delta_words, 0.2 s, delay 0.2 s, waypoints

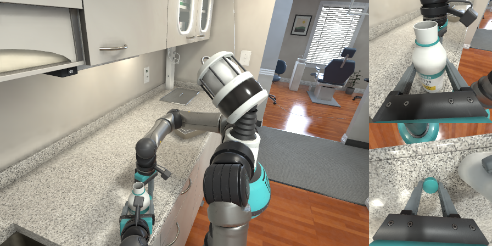R -98 621 595, 0 100 -1, -53 -1 -85, 37. L -106 547 501, -12 37 92, 99 0 14, 64. Camera 635, 3 44 90, 100 -7 0

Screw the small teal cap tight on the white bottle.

R up 30 tipnear 1 ccw 9 tipleft 2 close 9 L right 0 tipaway 0 close 10
